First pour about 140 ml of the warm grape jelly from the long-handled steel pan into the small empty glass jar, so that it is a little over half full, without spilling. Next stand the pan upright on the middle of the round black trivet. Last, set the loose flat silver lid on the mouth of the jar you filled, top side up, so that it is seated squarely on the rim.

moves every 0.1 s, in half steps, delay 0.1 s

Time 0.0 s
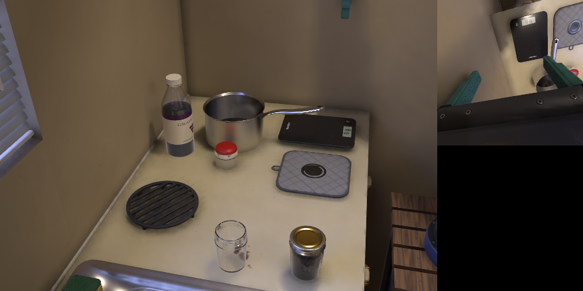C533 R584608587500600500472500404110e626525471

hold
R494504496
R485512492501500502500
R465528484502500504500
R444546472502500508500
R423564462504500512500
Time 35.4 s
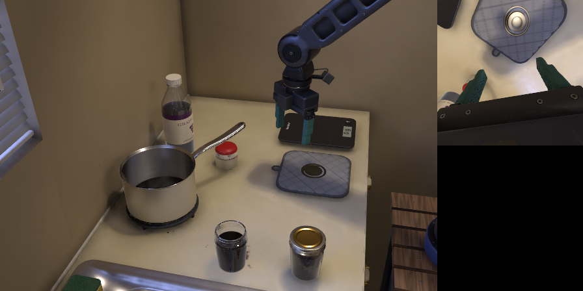C533 R543666515498600501555502417088e623525463

R563608509
R553600507
R540576505
R529552504
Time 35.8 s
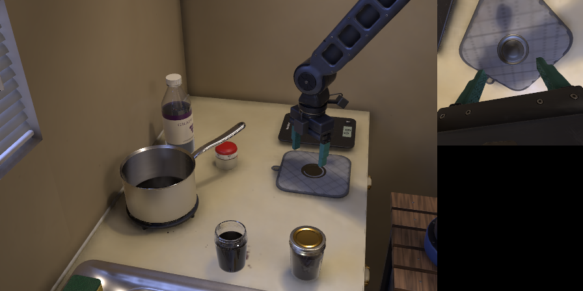C533 R553683516500600501555501417088e614526468

R514528502
hold
hold
hold
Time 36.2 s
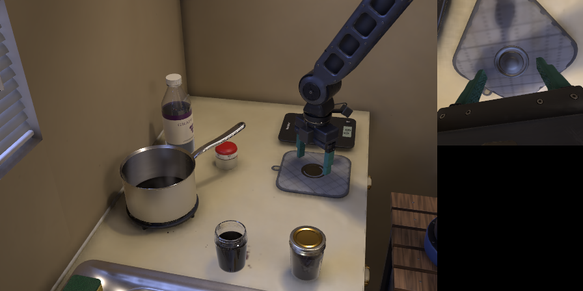C533 R554687516500600501555501417088e612527469

R500500500500500500487
R501504497
R503508496
R502512495
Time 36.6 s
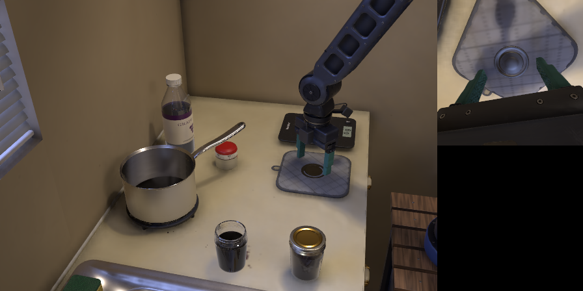C533 R554688516500600501555501417078e611527469

R502514495
R500514496
R503514496
R501514497
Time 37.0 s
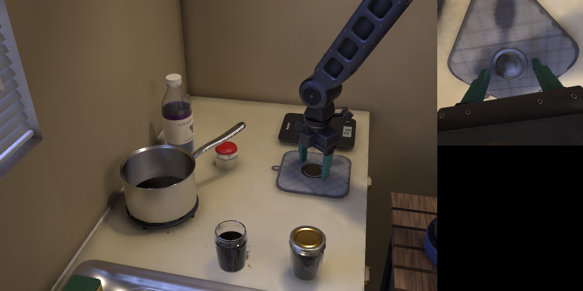C533 R555690515500600501555501417075e609528470

R502514499
R500512500
R500512500
R500512500
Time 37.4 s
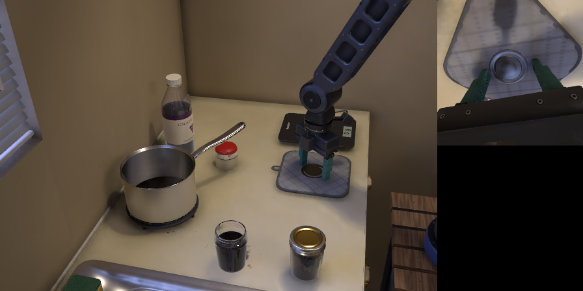C533 R555692515499600502555502417074e607528471

R500500500
hold
hold
hold
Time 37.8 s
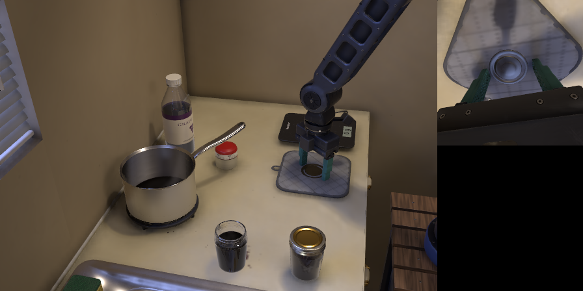C533 R555692515499600502555502417074e607528471

hold
hold
hold
R500500500500500500486
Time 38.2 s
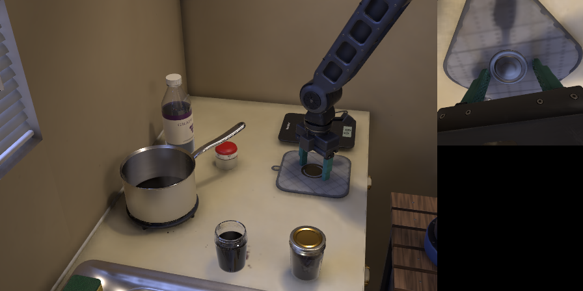C533 R555692515499600502555502417074e607528471

hold
hold
hold
hold
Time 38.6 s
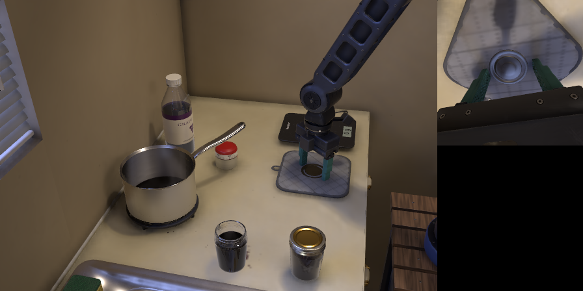C533 R555692515499600502555502417065e607528471

hold
hold
hold
hold
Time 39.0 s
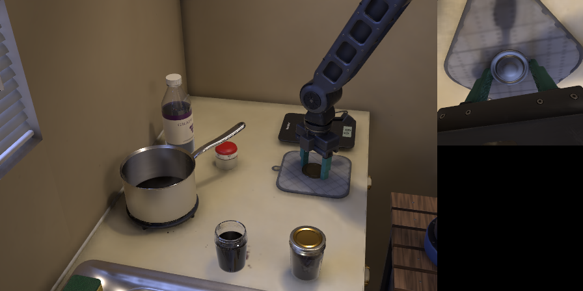C533 R555692515499600502555502417065e607528471

hold
R499488498
R498472496
R488444486
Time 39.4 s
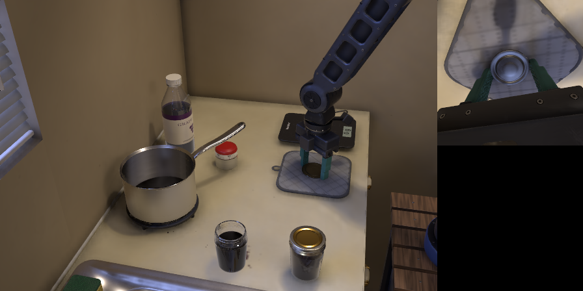C533 R555690515499600502555502417065e609528470

R477426471
R456428443
R438442419
R423456402
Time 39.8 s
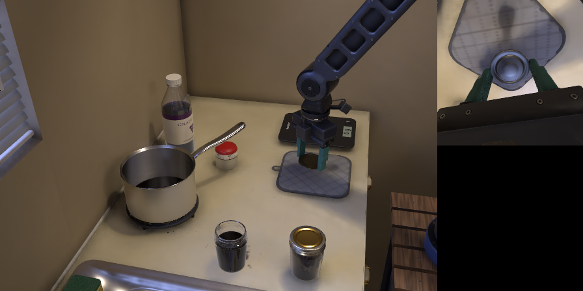C533 R548679507500600502555502417065e619525464

R419464395
R418466393
R417468391
R417468391497500499500
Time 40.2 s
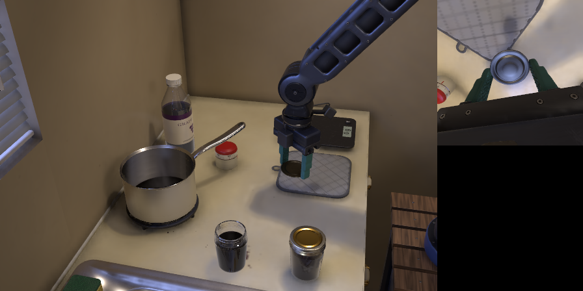C533 R534673489500600502555502417065e619525461

R418468393
R416466394
R418466393498500501500
R418468393
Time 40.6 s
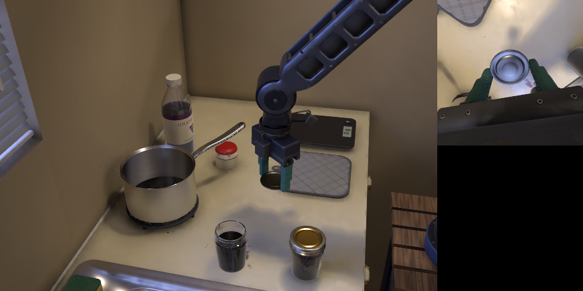C533 R520667471500600501555501417065e614526458

R418468393
R418468393
R418468393
R423468398
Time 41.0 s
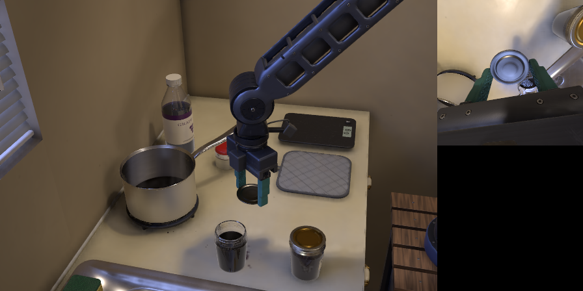C533 R506662452500600501555501417065e606528456

R430472408
R444478427498500501500
R462484450
R478490473
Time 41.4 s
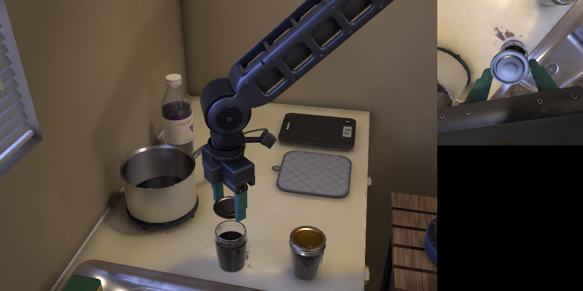C533 R496657439500600501555500417065e599529453

R492496488
hold
hold
hold
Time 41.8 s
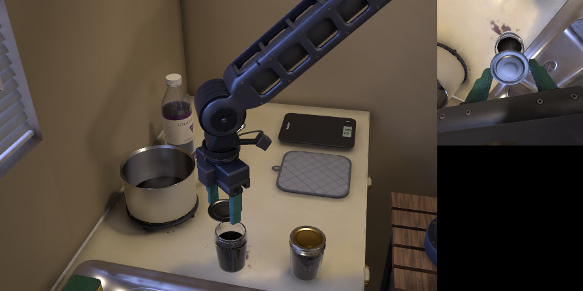C533 R494657437500600500555500417065e598530453

R504510503
R508522503
R512542507
R517556507
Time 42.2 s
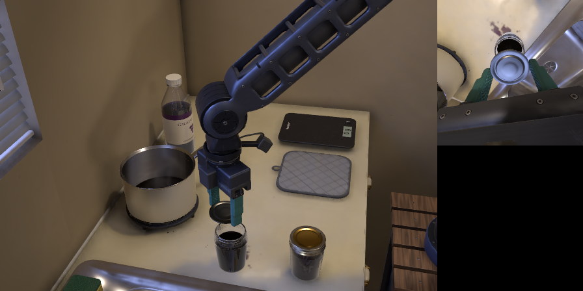C533 R495660438500600500555500417065e597530453

R514558506
R508548503
R503536501
R500524500
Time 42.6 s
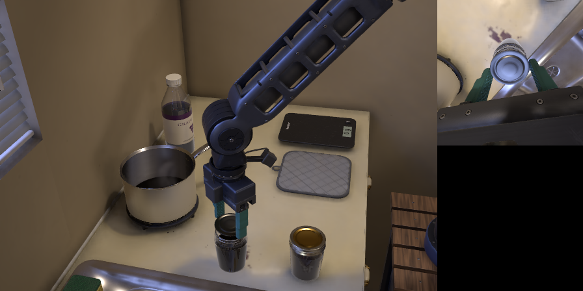C533 R497669439500600500555500417065e593531453

R500514500
R500506500500500500512
hold
hold
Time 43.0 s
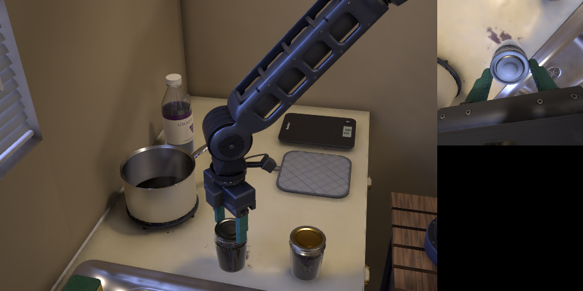C533 R497671439500600500555500417065e592532453

hold
hold
hold
hold
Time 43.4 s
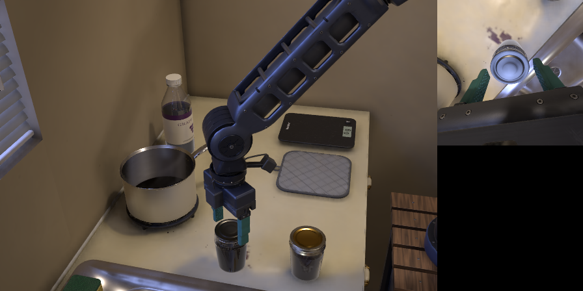C533 R497671439500600500555500417077e592532453

hold
R500494500
R500488500500500500469
hold
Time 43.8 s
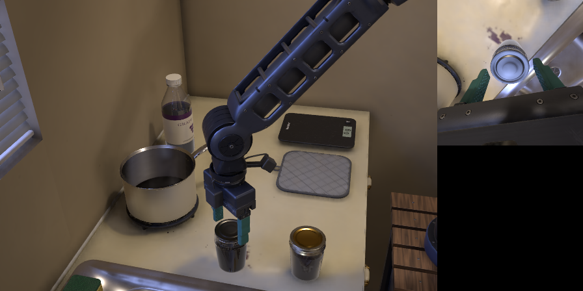C533 R497670439500600500555500417077e593531453

hold
R500498500
hold
hold
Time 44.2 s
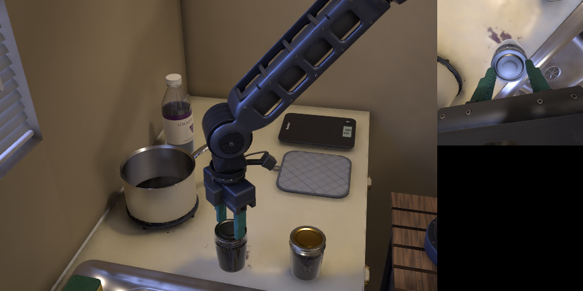C533 R497669439500600500555500417046e593531453

hold
R500504500
R500508500
R500510500
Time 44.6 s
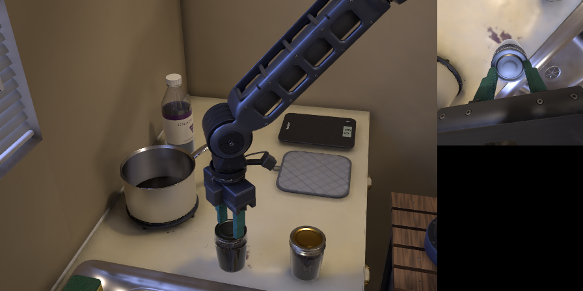C533 R497670439500600500555500417046e593531453

R500510500
hold
hold
hold
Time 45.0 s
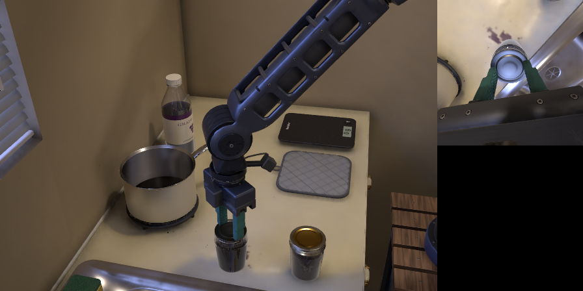C533 R497671439500600500555500417046e592531453

R500498500
R500486500500500500538
R500460500
R502434499
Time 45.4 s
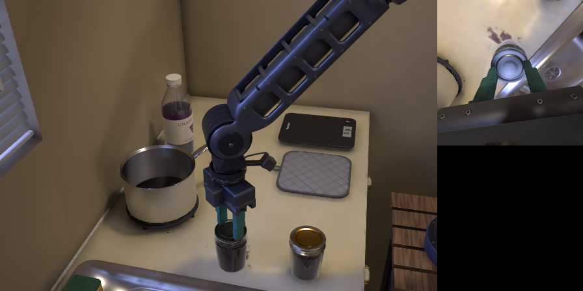C533 R497668439500600500555500417049e594531453

R509412500
R516402501
R523402502
R524414504
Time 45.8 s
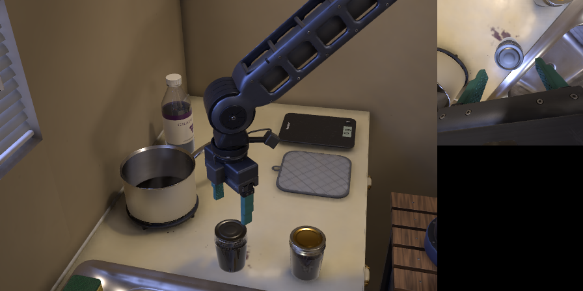C533 R499653439500600500555500417084e605528453

R517434503
R513456503
R507476501
hold
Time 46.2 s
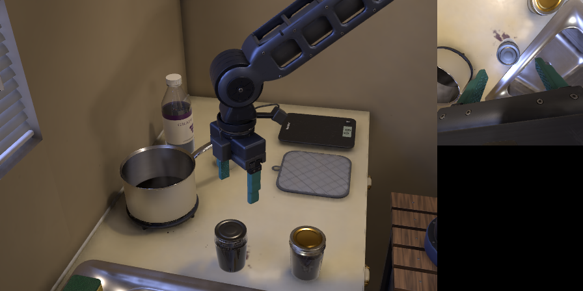C533 R502644439500600500555500417084e612526454

hold
hold
hold
hold
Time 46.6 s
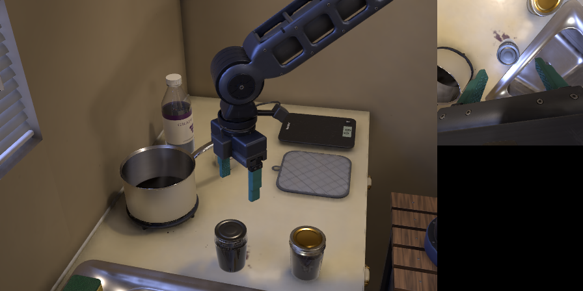C533 R502643439500600500555500417084e612526454

hold
hold
hold
hold
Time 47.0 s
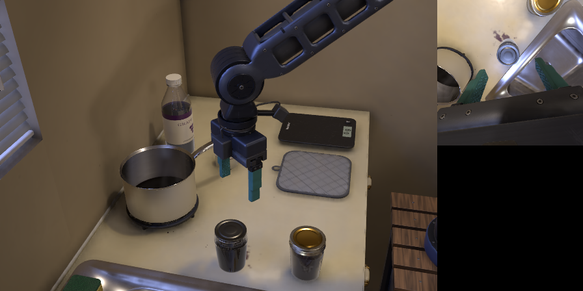C533 R502643439500600500555500417084e612526454

hold
hold
hold
hold
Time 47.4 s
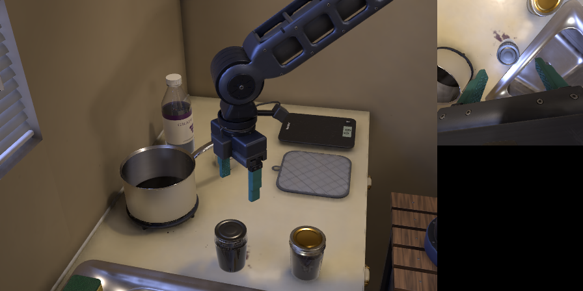C533 R502643439500600500555500417084e612526454

hold
hold
hold
hold
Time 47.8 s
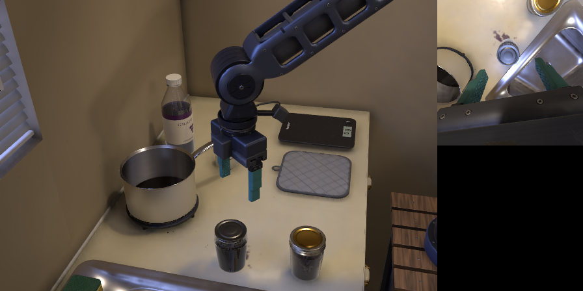C533 R502643439500600500555500417084e612526454

done
